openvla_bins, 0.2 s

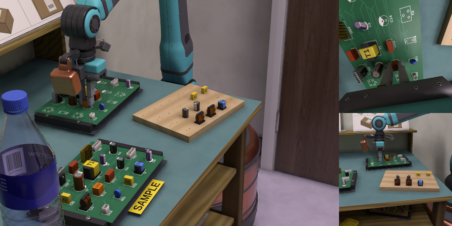R -228 -35 1560, 1 90 44, 92 17 -36, 15. Camera 1582, -2 -89 -46

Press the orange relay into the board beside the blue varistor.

128 128 129 136 129 125 0
